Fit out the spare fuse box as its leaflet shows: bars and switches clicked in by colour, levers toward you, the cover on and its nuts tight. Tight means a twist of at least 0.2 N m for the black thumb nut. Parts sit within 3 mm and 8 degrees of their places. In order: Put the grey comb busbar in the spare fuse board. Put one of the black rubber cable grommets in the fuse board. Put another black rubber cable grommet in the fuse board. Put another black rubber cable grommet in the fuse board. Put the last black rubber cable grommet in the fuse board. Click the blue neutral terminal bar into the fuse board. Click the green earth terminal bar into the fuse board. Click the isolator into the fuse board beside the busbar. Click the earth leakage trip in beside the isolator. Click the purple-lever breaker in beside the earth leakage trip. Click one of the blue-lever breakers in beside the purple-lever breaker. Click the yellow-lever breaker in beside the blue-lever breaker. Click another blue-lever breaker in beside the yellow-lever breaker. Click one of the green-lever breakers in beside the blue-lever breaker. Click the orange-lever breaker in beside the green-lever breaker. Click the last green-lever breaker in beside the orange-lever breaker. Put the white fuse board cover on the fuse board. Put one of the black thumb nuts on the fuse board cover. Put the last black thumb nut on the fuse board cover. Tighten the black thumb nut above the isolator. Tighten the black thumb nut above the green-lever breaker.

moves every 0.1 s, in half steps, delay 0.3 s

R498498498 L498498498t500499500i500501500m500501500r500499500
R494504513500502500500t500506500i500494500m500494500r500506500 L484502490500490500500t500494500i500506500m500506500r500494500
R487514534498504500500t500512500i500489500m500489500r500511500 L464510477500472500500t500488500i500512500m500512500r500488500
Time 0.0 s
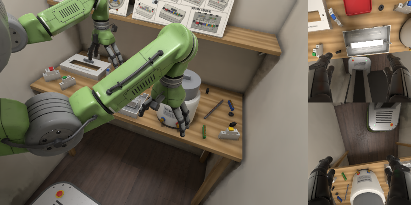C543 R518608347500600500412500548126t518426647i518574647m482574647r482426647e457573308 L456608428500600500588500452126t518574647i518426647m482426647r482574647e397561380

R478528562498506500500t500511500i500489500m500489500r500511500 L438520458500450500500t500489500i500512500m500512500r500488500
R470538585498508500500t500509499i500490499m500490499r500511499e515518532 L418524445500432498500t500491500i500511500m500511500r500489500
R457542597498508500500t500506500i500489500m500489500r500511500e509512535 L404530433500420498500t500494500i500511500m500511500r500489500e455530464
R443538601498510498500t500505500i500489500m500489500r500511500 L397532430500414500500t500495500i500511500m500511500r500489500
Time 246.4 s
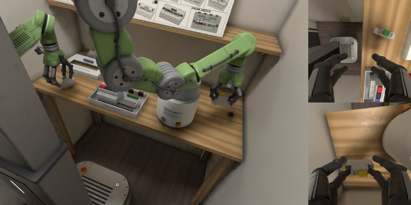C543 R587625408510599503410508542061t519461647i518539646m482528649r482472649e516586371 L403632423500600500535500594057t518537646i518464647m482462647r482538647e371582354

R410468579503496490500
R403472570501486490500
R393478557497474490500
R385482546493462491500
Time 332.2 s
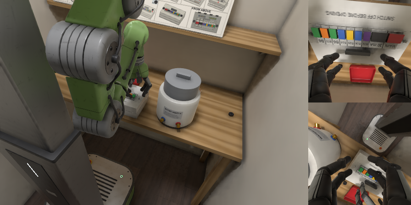C543 R494627405505600502401505487039t519472647i518527647m482527647r482473646e475590333 L467636438509597522403503524099t518558647i518442647m482443647r482558646e393599400

R523534608515576490500 L381478474483420492500
R525538606517580492500 L381478474483420496500
R527540603519580491500 L381480474484422498500
R526546599519580493500 L382482476486426500500
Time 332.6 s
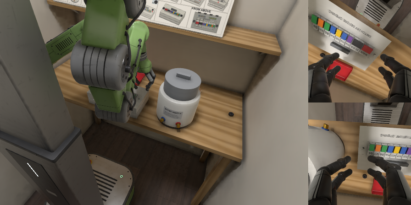C543 R499634427513599504408511539039t519472647i518527647m482527647r482473646e480599354 L445630434507599515404511472099t518558647i518442647m482443647r482558646e378597392

R525546593520578495500e504512546 L379484475486428502500e455462411
R521544578516568498500e507502566 L384484476486430504500e478456400
R517540564512556500500 L389484475488436504500
R513536551510544501500 L414488478492450503500
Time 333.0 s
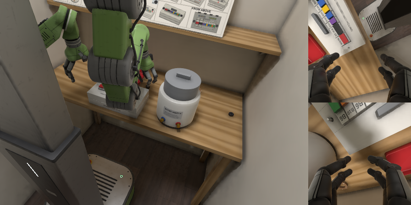C543 R505643448521598506445507583039t519472647i518527647m482527647r482473646e483603371 L421626429503600507432507427099t518558647i518442647m482443647r482558646e365592377

R512532539510534499500 L439490484495464505500
R510530525506522499500 L467496493497480505500
R506526513504514499500
R503518506
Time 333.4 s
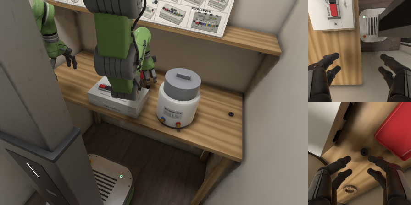C543 R508651460524597504476502597039t519472647i518527647m482527647r482473646e484603383 L403623425501600501463501407099t518558647i518442647m482443647r482558646e370585359

R500510500502502502500
hold
hold
hold
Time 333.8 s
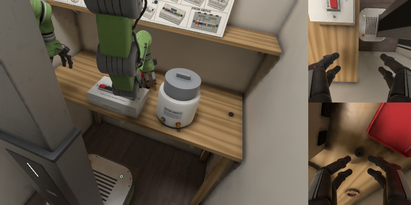C543 R509655462524597504483500599039t519472647i518527647m482527647r482473646e484604384 L401623425500600500466500406099t518558647i518442647m482443647r482558646e371584358

hold
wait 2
L499500496
L501498496
hold
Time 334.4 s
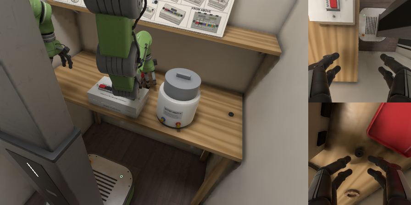C543 R509655462523597504483500599039t519472647i518527647m482527647r482473646e484604384 L401623425500600500466500406099t518558647i518442647m482443647r482558646e371584358

hold
hold
R500514498
R500526498 L500500498
R500530498
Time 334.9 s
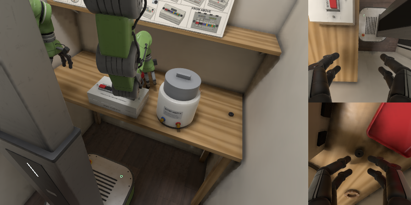C543 R509655462523597504483500599039t519472647i518527647m482527647r482473646e484604384 L401623424500600500466500406099t518558647i518442647m482443647r482558646e370584358

R502524500
R500518498
R500510498
hold
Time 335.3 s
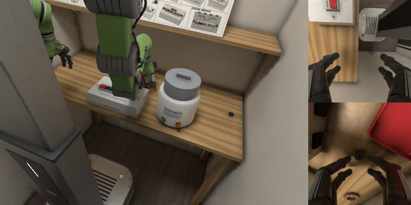C543 R509660462523597504483500599039t519472647i518527647m482527647r482473646e484604383 L401623424500600500466500406099t518558647i518442647m482443647r482558646e370584358

hold
hold
hold
R500500498500500498500
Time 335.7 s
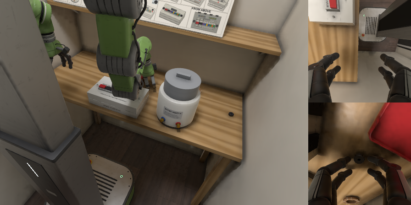C543 R509662462523597504483500599039t519472647i518527647m482527647r482473646e484604383 L401623424500600500466500406099t518558647i518442647m482443647r482558646e370584358

R501500496
hold
hold
hold
Rt500506500i500494500m500494500r500505500
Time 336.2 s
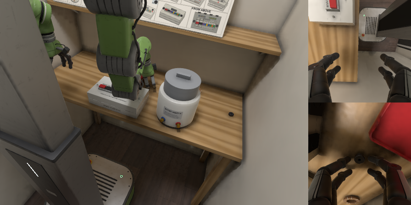C543 R509662462524597504483500599040t519472647i518528647m482527647r482473646e484604383 L401623424500600500466500406099t518558647i518442647m482443647r482558646e370584358

Rt500512500i500488500m500489500r500510500
Rt500512500i500488500m500488500r500511500
Rt500502499i500496499m500497499r500502500
Rt500505498i500491497m500492497r500508498
Rt500509496i500485494m500488495r500512495
R500500500t500512495i500483494m500485494r500515494
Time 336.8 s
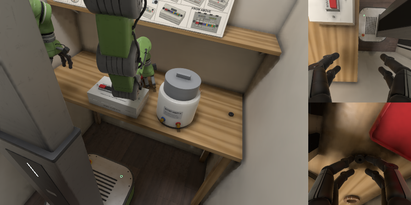C543 R509662462524597504483500599022t519482647i518520647m482518647r482482646e484604383 L401623424500600500466500406099t518558647i518442647m482443647r482558646e370584358

Rt500508497i500490497m500495498r500505498
Rt500505499i500494499m500503502r500496502
hold
hold
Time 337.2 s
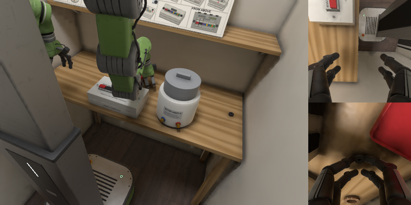C543 R509662462524597504483500599019t519483646i518518646m482506642r482493642e484604383 L401623424500600500466500406099t518558647i518442647m482443647r482558646e370584358

hold
hold
hold
hold
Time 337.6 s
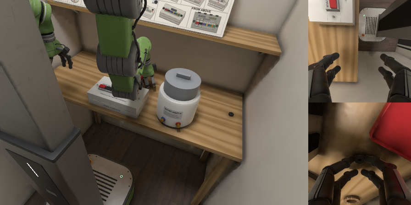C543 R509662462524597504483500599020t519482647i518519646m482510644r482488644e484604383 L401623424500600500466500406099t518558647i518442647m482443647r482558646e370584358

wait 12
R498486498500498500500
R495470497498494500500
R485456494498484502500
R472452490494470503500t500506498i500492497r500501500
R455450484490450503500t500507497i500490496m500498499r500503499
R439450480489432506500t500508497i500488496m500496498r500504498
R428454476487418508500t500509497i500487496m500495498r500505498
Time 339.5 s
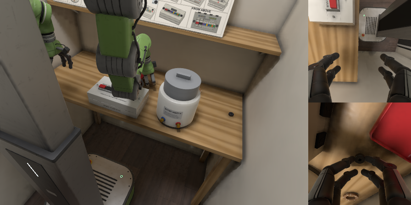C543 R507656461523597505475501597020t519483646i518519647m482510644r482488644e484604381 L401623424500600500466500406099t518558647i518442647m482443647r482558646e370584358

R424458474487412508500t500510497i500485495m500495498r500506498
R421462473487408508500t500511496i500484494m500495498r500506498
R422466475489408508500
R422472475489408508500
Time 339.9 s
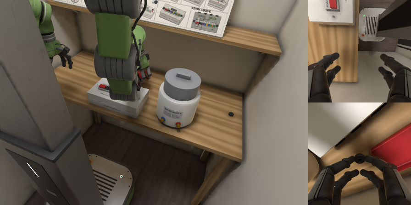C543 R494646457516598507431506573019t519483646i518519646m482507643r482492643e482603377 L401623424500600500466500406099t518558647i518442647m482443647r482558646e370584358

R422474475491408509500
R422478475493408511500
R421482473495408511500
R423484470498408512500
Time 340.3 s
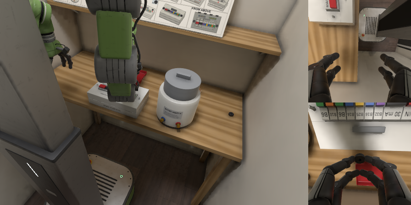C543 R478639452506600507401505515019t519483646i518518646m482506642r482493642e481600374 L401623424500600500466500406099t518558647i518442647m482443647r482558646e370584358

R423486470500408512500
R423490470504410514500
R423494470506410513500
R425496470508412515500
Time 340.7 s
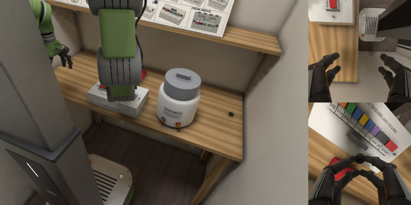C543 R461635446495600505412498452019t519483646i518518646m482506642r482493642e480598372 L401623424500600500466500406099t518558647i518442647m482443647r482558646e370584358

R429498470510416515500
R438502474510428513500
R451508479510442511500
R468518486507462509500
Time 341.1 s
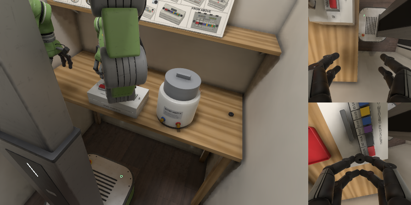C543 R445634440483599503459495409019t519483646i518518646m482506642r482493642e480598370 L401623424500600500466500406099t518558647i518442647m482443647r482558646e370584358

R485522494505480505500
R496520499t500509496i500486495m500498499r500501499
R500516500t500505498i500491497m500503501r500496501
R500510500t500504499i500493498m500505502r500495502
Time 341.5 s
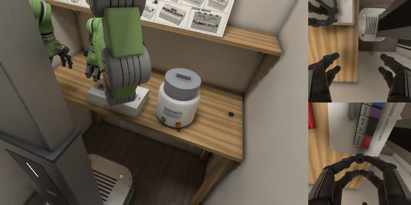C543 R435637436476597501495500400019t519483646i518518646m482506642r482493642e480599368 L401623424500600500466500406099t518558647i518442647m482443647r482558646e370584358

R502506500
Rt500505498
hold
hold
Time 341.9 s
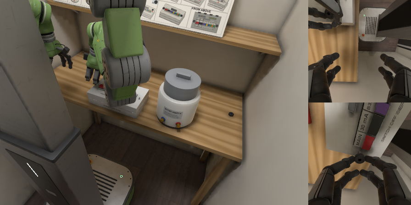C543 R435640436476597501496500400020t519482647i518518646m482509644r482490644e480600368 L401623424500600500466500406099t518558647i518442647m482443647r482558646e370584358

hold
hold
R502502498
R502506498
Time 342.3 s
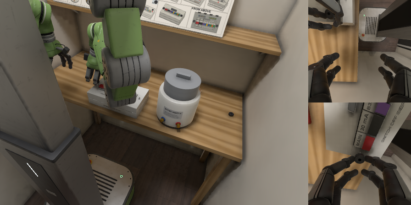C543 R435640436476597501496500400020t519483646i518519647m482511644r482489644e480600368 L401623424500600500466500406099t518558647i518442647m482443647r482558646e370584358

R502508498
R502508498
R502508500
R500508500
R500508500
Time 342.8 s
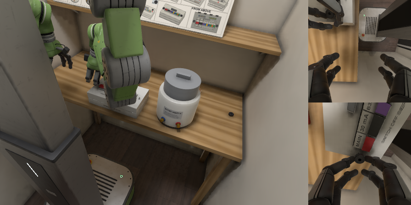C543 R435641436476597501496500400020t519483646i518519647m482511644r482489644e481600367 L401623424500600500466500406099t518558647i518442647m482443647r482558646e370584358

R500508500
R502506500
R502504500500504500500
R502502502500528500500
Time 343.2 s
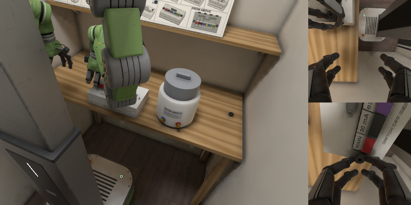C543 R435643436476597501496500400020t519483646i518519647m482511644r482489644e481600367 L401623424500600500466500406099t518558647i518442647m482443647r482558646e370584358

R503502504500552500500
R503502504500566502500t500506498i501491497m500498499r500501499
R503502504500564502500t500508498i501490497m500497499r500503499
R502502502500540500500t500509497i501488496m500495498r500504498
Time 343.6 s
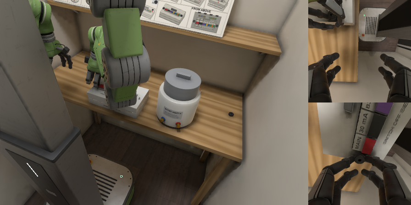C543 R435644437476597504483500401020t519482646i518519647m482511644r482489644e481601365 L401623424500600500466500406099t518558647i518442647m482443647r482558646e370584358

R502502500500516500500t500510496i501487495m500495498r500505498
Rt500511496i501486495m500494498r500505498
Rt500512495i500485494m500495498r500505498
Rt500509497i500488496m500497499r500503499
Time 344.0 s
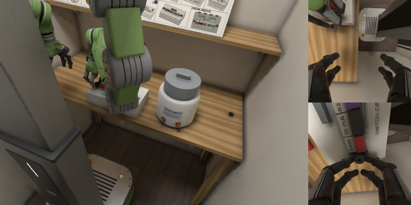C543 R436644438479597513450500413019t518482646i518518646m482508643r482491643e482602363 L401623424500600500466500406099t518558647i518442647m482443647r482558646e370584358

R500500498t500503499i500496499m500500499r500501500
Rt500499500i500501500m500501500r500499500
R500498498t500499500i500502500m500502500r500498500
Rt500498500i500502500m500503500r500497500
R500492500t500498500i500503500m500503500r500497500
R500486500t500495499i500506500m500509501r500491501
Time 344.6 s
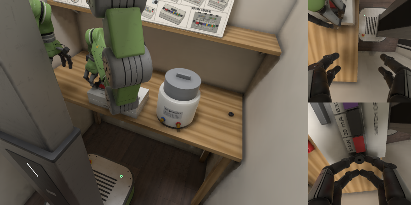C543 R436644438479597513449500414022t518481647i518519646m482507643r482492643e482602363 L401623424500600500466500406099t518558647i518442647m482443647r482558646e370584358

R502476500t500494500i500504500m500512503r500489503
R502470500t500497500i500503500m500512503r500489503
R500470500m500509503r500492503
R500474500r500495501
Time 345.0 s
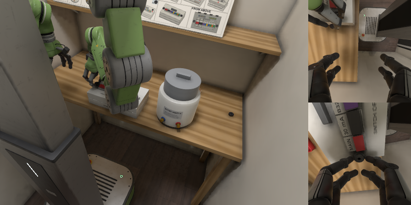C543 R436641438479597513449500414032t518476646i518524646m482515644r482484644e482602363 L401623424500600500466500406099t518558647i518442647m482443647r482558646e370584358

R500484500m500503501r500497501
Rm500502500
R500500500r500498500
Rm500501500r500499500
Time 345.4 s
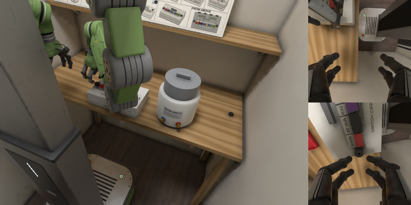C543 R436636438479597513450500414033t518475646i518525646m482523646r482477646e482601365 L401623424500600500466500406099t518558647i518442647m482443647r482558646e370584358

hold
B495494500
B486483500
B476471500
B468462500
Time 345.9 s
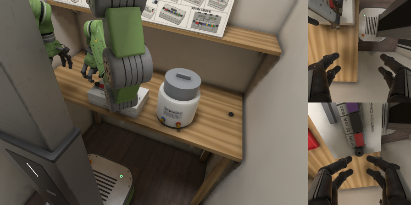C543 R436636437479597513450500414033t518475646i518525646m482525646r482475646e482601364 L401623424500600500466500406099t518558647i518442647m482443647r482558646e371584357

B463456501
B460452501
B461453500
B465458500
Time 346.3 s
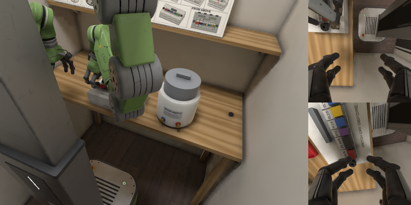C543 R446636421479597513450500414033t518475646i518525646m482525646r482475646e492601347 L411623407500600500466500406099t518558647i518442647m482443647r482558646e379584341

B471466500
B480476500
B490488500
hold
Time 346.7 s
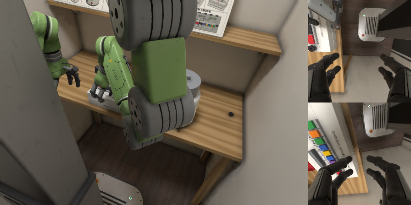C543 R456636402478597513450501414033t518475646i518525646m482525646r482475646e500601332 L422622388499600501466500406099t518558647i518442647m482443647r482558646e389584325

hold
hold
hold
hold
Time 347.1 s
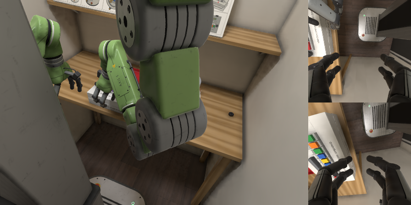C543 R459636398479597513450500414033t518475646i518525646m482525646r482475646e504601325 L424623384500600500466500406099t518558647i518442647m482443647r482558646e394584318

hold
hold
hold
hold
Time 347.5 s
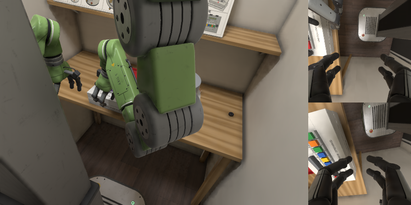C543 R459636397479597513450500414033t518475646i518525646m482525646r482475646e505601325 L424623384500600500466500406099t518558647i518442647m482443647r482558646e393584318

R517490520501500496500t500497500i500503500m500503500r500497500
R538478537503498492500
R559466558506498485500t500498500
R573460573507498481500
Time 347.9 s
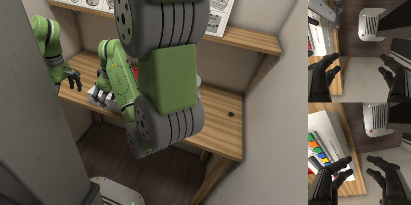C543 R460635399480597513450501414034t518475646i518525646m482525646r482475646e504600325 L424623384500600500466500406099t518558647i518442647m482443647r482558646e393584318

R582454581507498479500
R586454583507498477500
R590454580507498477500
R592454578509500479500
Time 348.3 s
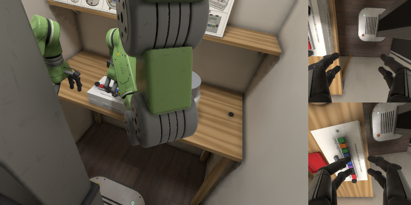C543 R474627413490598517452510413039t518473646i518527646m482527646r482472646e501596335 L424623384500600500466500406099t518558647i518442647m482443647r482558646e393584318

R597454573511500478500
R600456567511502478500
R606458562509504481500
R609458555512508482500
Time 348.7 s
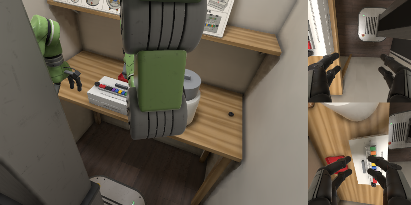C543 R493618429504597522455522413039t518473646i518527646m482528646r482472646e501591347 L424623384500600500466500406099t518558647i518442647m482443647r482558646e393584318

R614462547514510484500
R618466536514514486500
R623472525514518488500
R625476513515524492500
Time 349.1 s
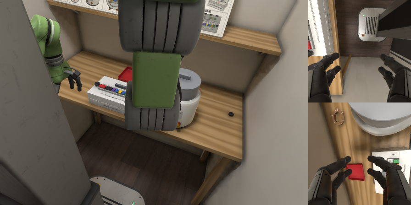C543 R516610441517594528454533417039t518473646i518527646m482528646r482472646e505587355 L424623384500600500466500406099t518558647i518442647m482443647r482558646e393584318

R627484500518530497500
R630488490520536501500
R628498476521544507500
R625504466522552513500
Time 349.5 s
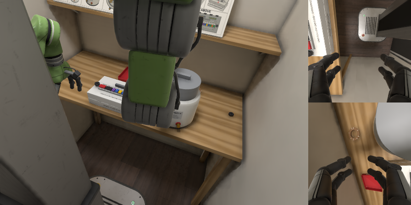C543 R542605445526590534444543429039t518473646i518527646m482528646r482472646e512587358 L424623384500600500466500406099t518558647i518442647m482443647r482558646e393584318

R619514459523560517500
R617522453521566521500
R612534450522572527500
R608544448520576529500
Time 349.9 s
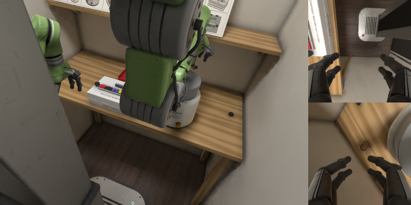C543 R568606439531587537420545461039t518473646i518527646m482528646r482472646e520590355 L424623384500600500466500406099t518558647i518442647m482443647r482558646e393584318

R602554451518582530500
R595562454514584530500
R587572457512586531500
R580578463510586529500
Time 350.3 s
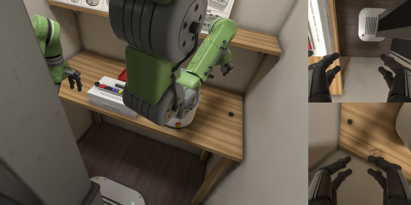C543 R591615429532589532405528515039t518473646i518527646m482528646r482472646e528592353 L424623384500600500466500406099t518558647i518442647m482443647r482558646e393584318

R572584468508586525500
R567586472505586522500
R557582476503578518500
R548574479500566514500
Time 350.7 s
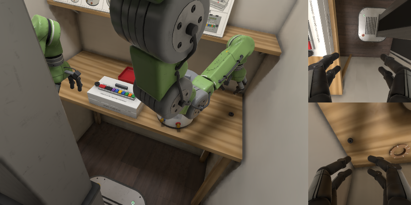C543 R608632421528594520429506570039t518473646i518527646m482528646r482472646e537591355 L425623384500600500466500406099t518558647i518442647m482443647r482558646e393584318

R534562485499550508500
R525552490499538504500
R513540494500526502500
R506530497500516500500
